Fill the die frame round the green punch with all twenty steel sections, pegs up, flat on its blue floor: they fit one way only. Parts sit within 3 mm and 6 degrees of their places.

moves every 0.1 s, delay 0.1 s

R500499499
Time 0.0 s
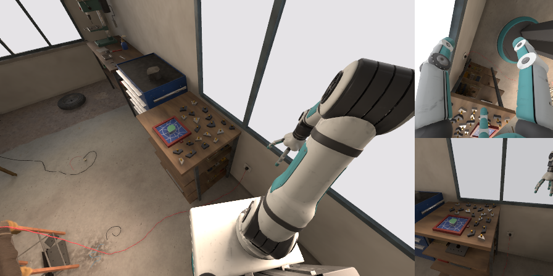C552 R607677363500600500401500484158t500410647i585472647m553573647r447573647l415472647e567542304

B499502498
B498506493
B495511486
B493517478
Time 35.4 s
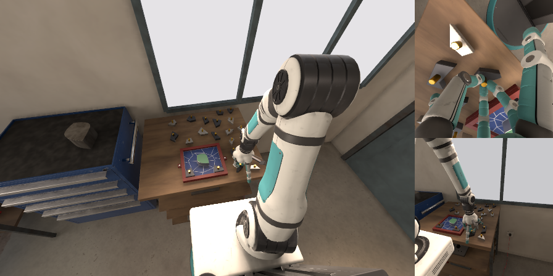C552 R549694357500600500400500501006t500489646i599468640m507509646r493509647l400468640e546541310

R500495499l503500502
R500487499
R498478501i499500500l501500500
R494470504500501500500
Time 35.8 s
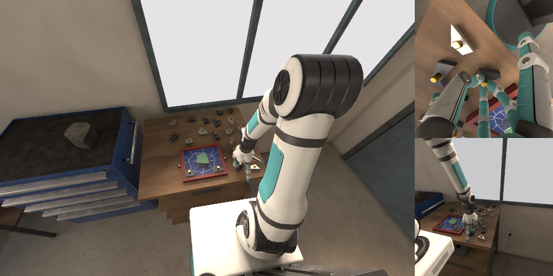C552 R548692357500600500400500501006t500489646i594470643m507509646r493509647l402468641e546540307

R485469511500502500500
R473474520500503500500i498501501l503501502
R463484528499504501500i497501501l505502503
R455493534499504501500
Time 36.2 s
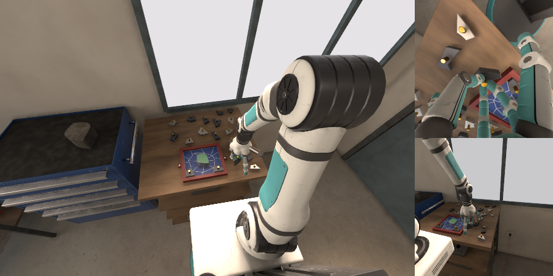C552 R541680362501600500400501504006t500489646i593470643m507509646r493509647l402468641e543537300

R453498535500504500500i497501501l502501501
R455500532501504500500l502501501
R464503526501504501500
R475509518500503501500
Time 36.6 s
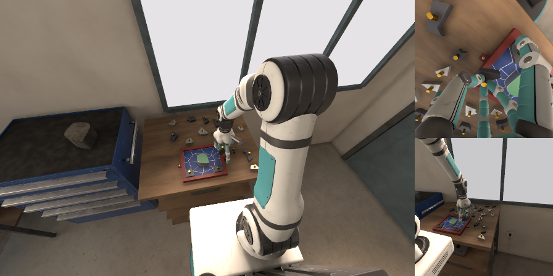C552 R522679376501600500400501510006t500489646i589471645m507509646r493509647l407470644e536541309

R486512510
R495512504
R500508501
hold
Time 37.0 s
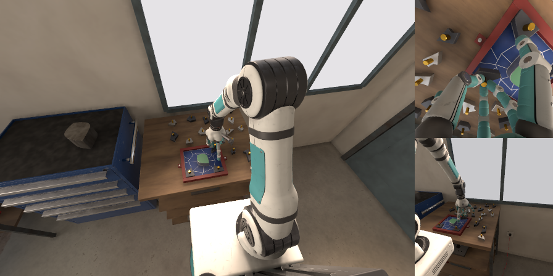C552 R514684382501600499401501512006t500489646i589471645m507509646r493509647l408470644e532546316

hold
hold
R502498499501500501500
R502498498501500502500
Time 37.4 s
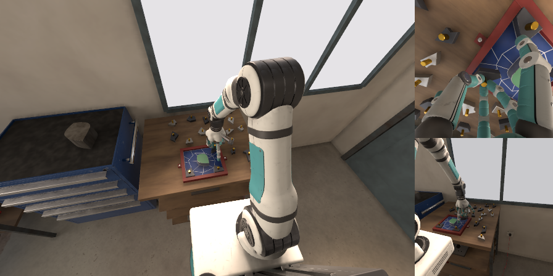C552 R514685382500600499401500512006t500489646i589471645m507509646r493509647l408470644e532546317

R502500498
R502502499
R501503499
R501504499
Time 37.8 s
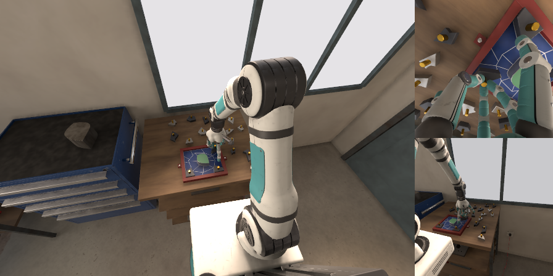C552 R514685382499600500401499512006t500489646i589471645m507509646r493509647l408470644e532546317

R501504499
R501504500
R501503500
R502503500
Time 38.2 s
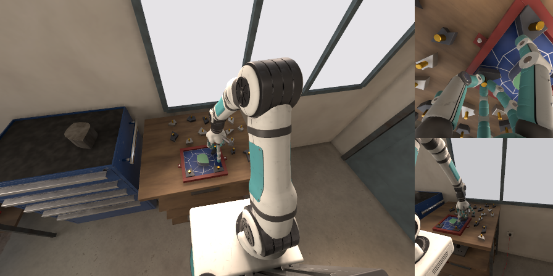C552 R514688382499600500401499512006t500489646i589471645m507509646r493509647l408470644e532547318

R502504501
R502504501
R502503500
R501502499
